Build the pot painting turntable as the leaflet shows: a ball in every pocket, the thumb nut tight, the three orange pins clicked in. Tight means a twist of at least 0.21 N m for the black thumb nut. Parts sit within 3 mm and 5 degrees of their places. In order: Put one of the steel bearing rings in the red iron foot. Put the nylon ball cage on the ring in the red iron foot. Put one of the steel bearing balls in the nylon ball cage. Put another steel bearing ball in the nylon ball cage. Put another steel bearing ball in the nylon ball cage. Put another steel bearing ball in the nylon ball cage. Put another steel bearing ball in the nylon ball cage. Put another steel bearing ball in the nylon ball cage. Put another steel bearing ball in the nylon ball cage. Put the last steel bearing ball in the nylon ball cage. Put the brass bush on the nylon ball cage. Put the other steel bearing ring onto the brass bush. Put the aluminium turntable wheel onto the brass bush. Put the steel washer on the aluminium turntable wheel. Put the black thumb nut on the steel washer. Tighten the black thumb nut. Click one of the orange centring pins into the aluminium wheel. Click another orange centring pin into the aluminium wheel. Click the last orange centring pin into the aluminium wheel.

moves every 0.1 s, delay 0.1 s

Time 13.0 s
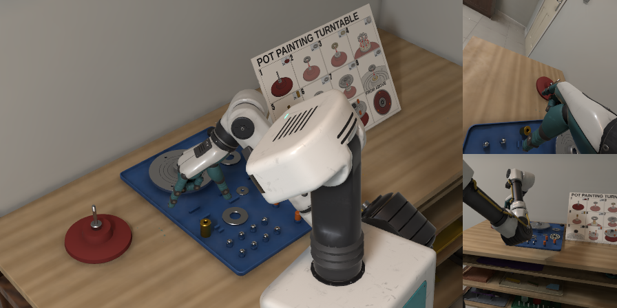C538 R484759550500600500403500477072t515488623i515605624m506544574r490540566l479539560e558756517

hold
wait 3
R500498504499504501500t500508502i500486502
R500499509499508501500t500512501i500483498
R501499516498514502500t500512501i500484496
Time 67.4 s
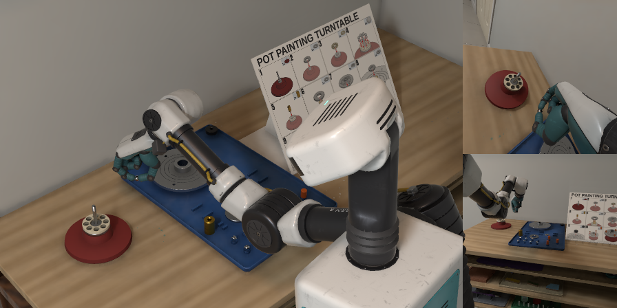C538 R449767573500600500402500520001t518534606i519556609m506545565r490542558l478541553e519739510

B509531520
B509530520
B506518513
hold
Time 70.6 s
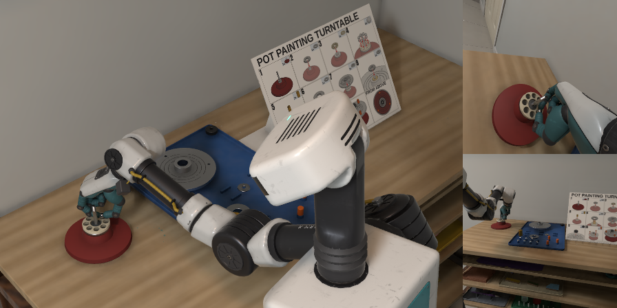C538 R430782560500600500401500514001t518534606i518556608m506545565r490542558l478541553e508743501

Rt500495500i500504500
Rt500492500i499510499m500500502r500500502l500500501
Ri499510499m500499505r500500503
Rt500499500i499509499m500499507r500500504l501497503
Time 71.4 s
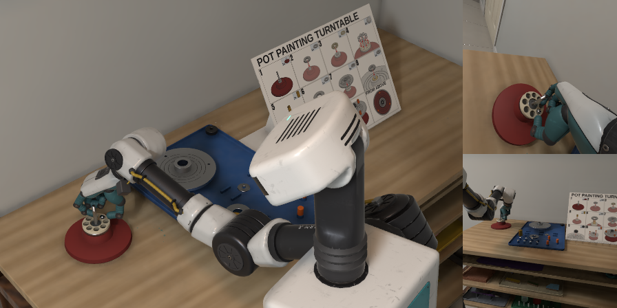C538 R430782560500600500401500514012t517529606i517567608m506544573r490542563l479539557e508743501

R509498496i500498500l500500502
R514498495r500499501
R516498495l500500501
R513492496r500499501
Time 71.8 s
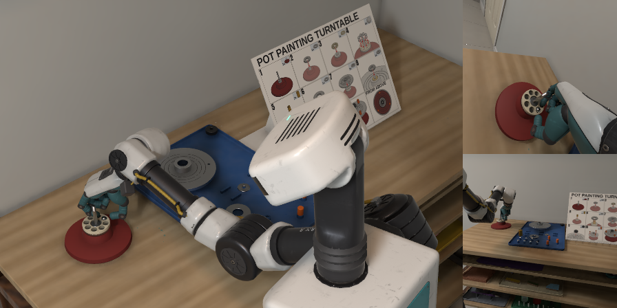C538 R434782559500600500401500515010t517529606i517565608m506544574r490541565l479539559e511747500

R507480497r500499501
R506466498
R510454498
R522453497
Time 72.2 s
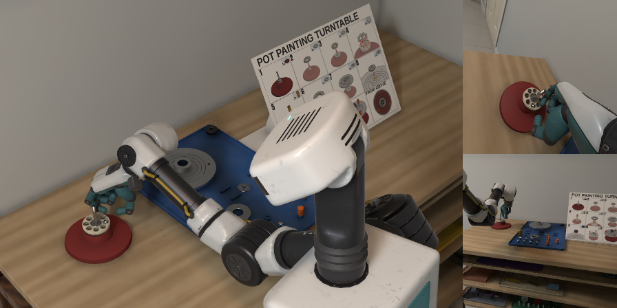C538 R437774559500600500401500514010t517529606i517565608m506544574r490540566l478539559e512747501

R536460495500499500500
R548474494500497500500
R556486494
R558495493499497499500
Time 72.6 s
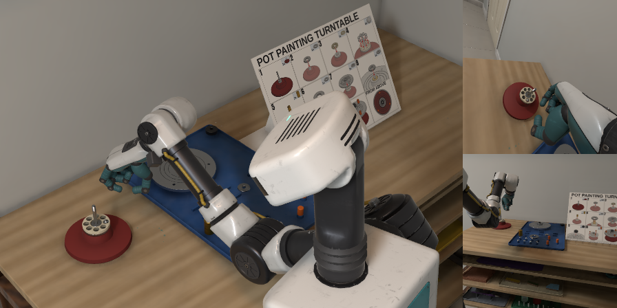C538 R454760557499600501401499512010t517529606i517565608m506544574r490540566l479539559e522753504

R559498493499497499500
R559499493499496499500
R560499493
R558499493499497500500
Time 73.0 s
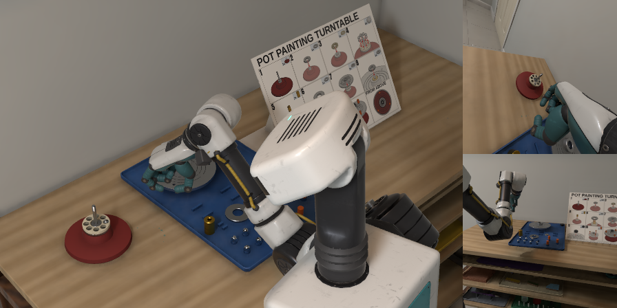C538 R474760555500600501400500509010t517529606i517565608m506544574r490540566l479539559e547759511

R554499493499497500500
R548499494499497500500
R538499495499498500500
R526499495
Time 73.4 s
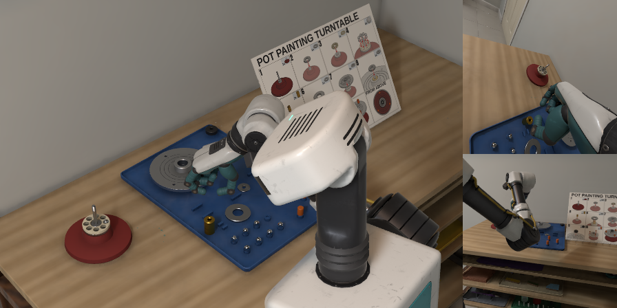C538 R494760553500600501400500505010t517529606i517565608m506544574r490540566l479539559e581750520

R513499497499499500500
hold
hold
R500498499
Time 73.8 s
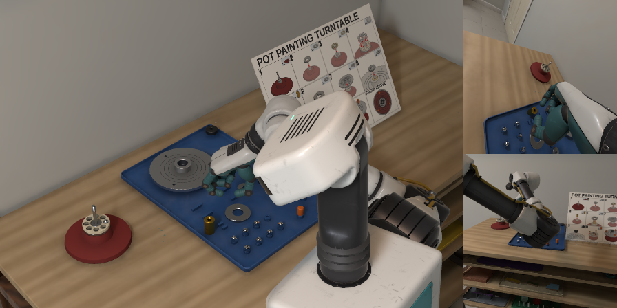C538 R499760552500600500400500504010t517529606i517565608m506544574r490540566l479539559e589745521

hold
hold
hold
B500507491
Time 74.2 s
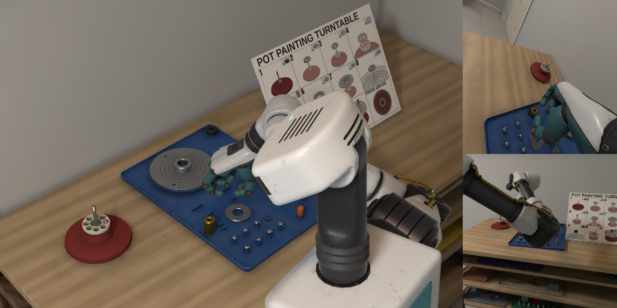C538 R500760552500600500400500504010t517529606i517565608m506544574r490540566l479539559e589744522

B501519475
B503531459
B503537452
B503534456
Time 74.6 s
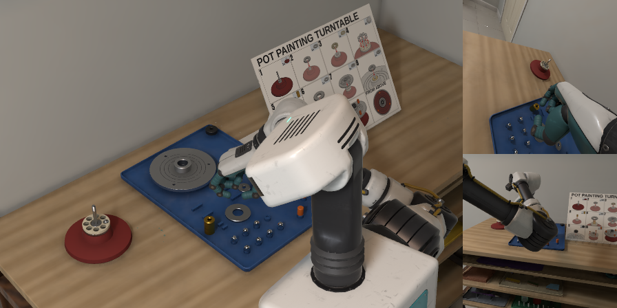C538 R505760549500600500401500512010t517529606i517565608m506544574r490540566l479539559e591745508

B502522472
hold
hold
hold
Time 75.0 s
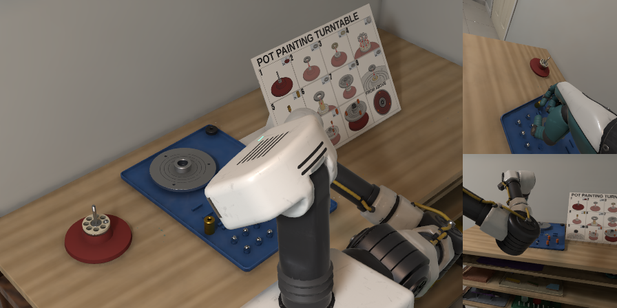C538 R509760546500600500402500519010t517529606i517565608m506544574r490540566l479539559e593744501

hold
hold
hold
hold
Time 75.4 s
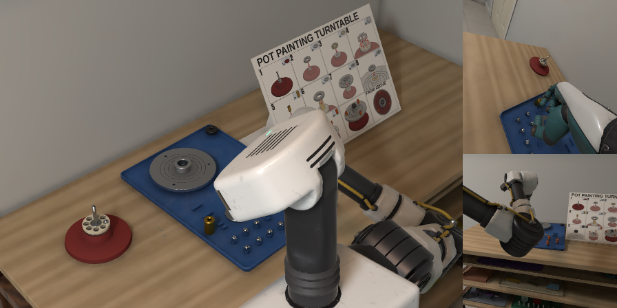C538 R509760546500600500402500519010t517529606i517565608m506544574r490540566l479539559e593744502

hold
hold
hold
hold
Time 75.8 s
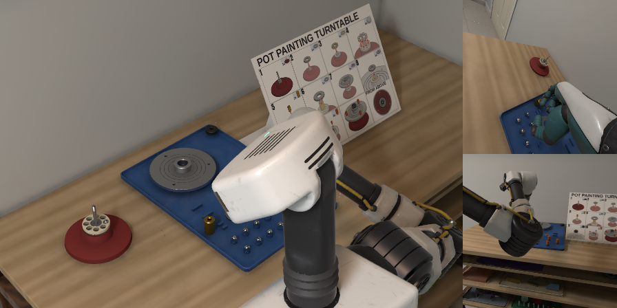C538 R509760546500600500402500519010t517529606i517565608m506544574r490540566l479539559e593744502

hold
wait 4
R500511499
R500525499
R500541499
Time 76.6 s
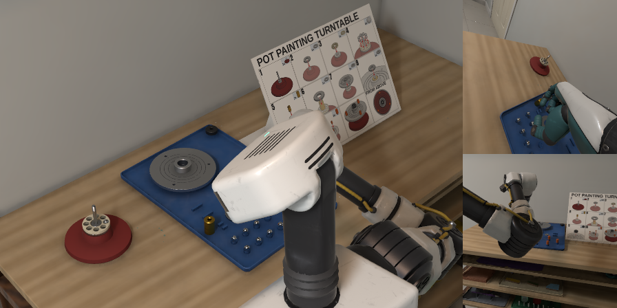C538 R509765546500600500402500519010t517529606i517565608m506544574r490540566l479539559e592747500

R499549500
R499548500
R500541499
R500531499
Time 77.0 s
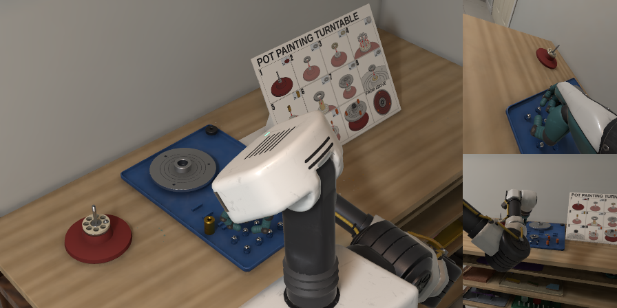C538 R509783546500600500402500519010t517529606i517565608m506544574r490540566l479539559e589757491

R500525499
R500519499
R500514499
hold
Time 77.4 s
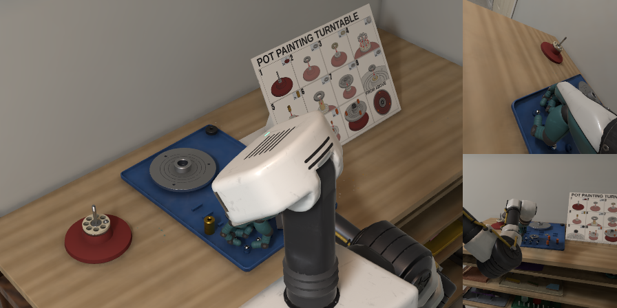C538 R509792546500600500402500519010t517529606i517565608m506544574r490540566l479539559e586761488

R500501499
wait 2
Rt500505500i501495500
hold
Ri500495500
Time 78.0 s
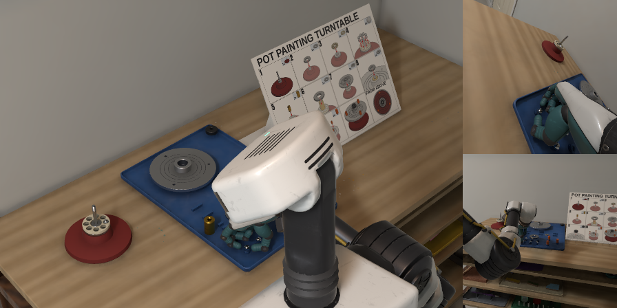C538 R509793546500600500402500519007t517531606i518563608m506544574r490540566l479539559e586761487

Ri500495500
Rt500497500i500495500
Ri501495500
Rt500499500i500498499
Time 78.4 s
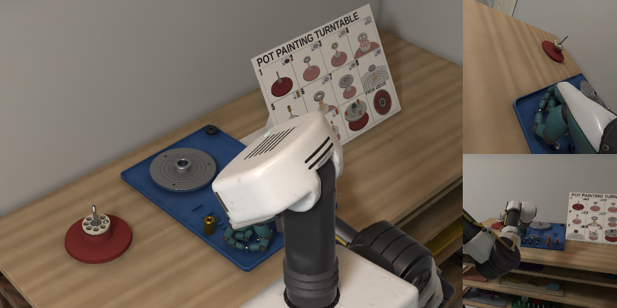C538 R509793546500600500402500519003t517532607i518558609m506544574r490540566l479539559e586761487

Rt501504498i501497497m500500498r500501498l500500498
Rm500500497r500500497l501500497
Ri501496498m500500497
Rt500502500m500500497r500500497l501501497
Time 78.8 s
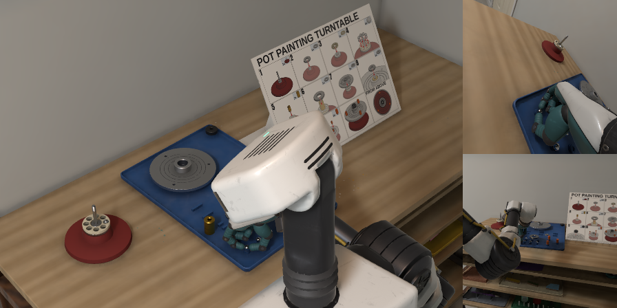C538 R509793546500600500402500519002t518534605i519557608m507544572r490540564l479539557e586761487

Rm500500497r500500497
Rm500500497l500500498
Rm500500497r500501498l500501498
Rm500500497
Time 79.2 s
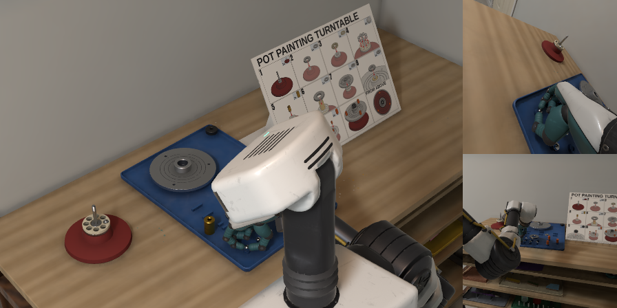C538 R509793546500600500402500519001t518534606i519557608m507544568r491540560l479540554e586761487

R500497498r499501498
R500487498
R500474499
R498459500t500503499i501495498m500501499r500501499
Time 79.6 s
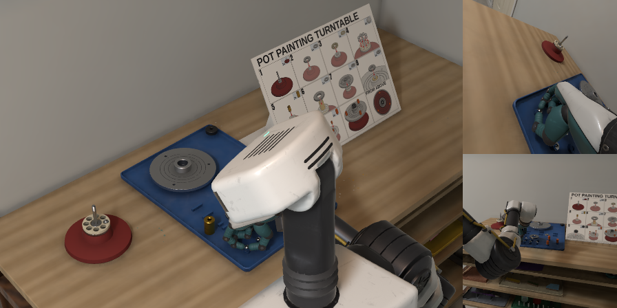C538 R509790546500600500402500519001t518534606i519556608m507544566r490541559l479541553e588759489

R494451500
R482450502
R470456504
R456469507
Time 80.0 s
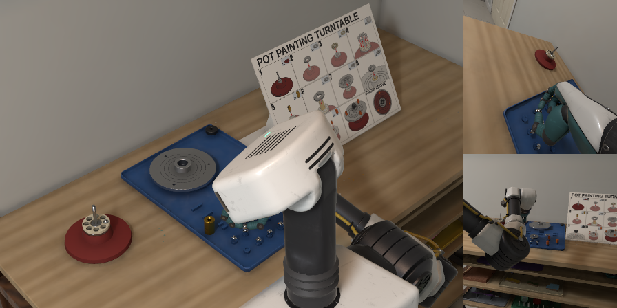C538 R505773547500600500402500519001t518534606i519556608m507545565r490542558l479541553e579757496

R448483508
R442493508500501500500
R441496508
R442498508
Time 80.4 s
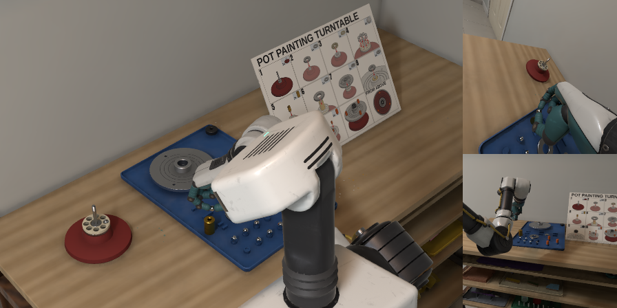C538 R482767551499600499402499520001t518534606i519556608m507545565r490542558l479541553e544761495

R443498509501500499500
R442499509
R441499510
R442499509
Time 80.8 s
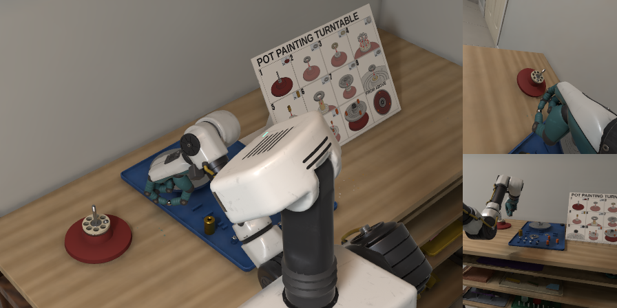C538 R462767554500600499402501520001t518534606i519556608m507545565r490542558l479541553e520753493

R442499510
R444499509
R448500509501501501500
R457499507
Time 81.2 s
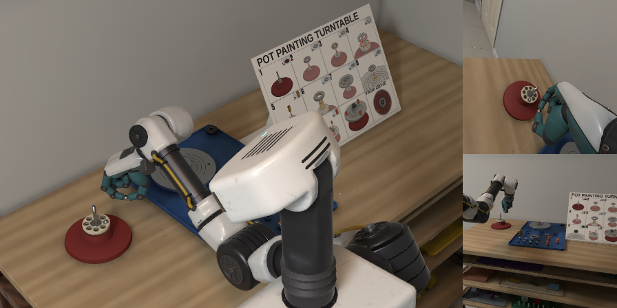C538 R440766558501600499402501520001t518534606i519556608m507545565r490542558l479541553e505738494

R469499505
R484499503
R494500501
R500500500501501500500
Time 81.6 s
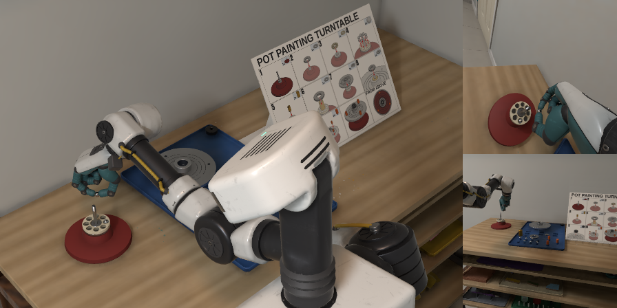C538 R428766560500600499402500520001t518534606i519556608m507545565r490542558l479541553e500728495

hold
hold
hold
hold
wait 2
